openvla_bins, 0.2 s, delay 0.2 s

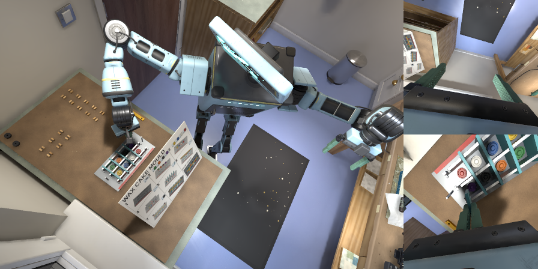R -358 3 1065, -17 39 90, -82 45 -35, 5. L 530 91 832, -33 62 71, 84 53 -7, 110. Base. Camera 1974, 18 -39 -90

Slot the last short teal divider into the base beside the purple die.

144 139 128 132 118 103 0 128 128 128 128 128 128 255 128 128 128
